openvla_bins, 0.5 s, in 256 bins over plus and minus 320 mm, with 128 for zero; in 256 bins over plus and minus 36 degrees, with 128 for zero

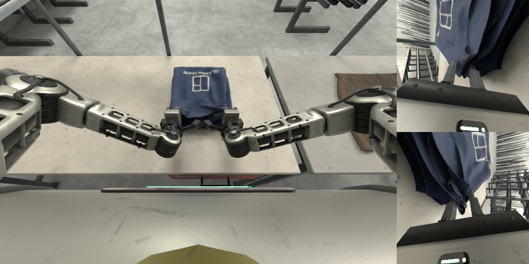R 107 -77 546, 0 -53 85, 0 -85 -53, 28. L -85 -77 546, -1 -53 85, 1 85 53, 28. Base. Head 0 62. Camera 1336, 0 -47 -88

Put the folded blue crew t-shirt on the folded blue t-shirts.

128 135 124 121 128 128 65 128 135 123 122 128 128 65 128 128 128 128 128
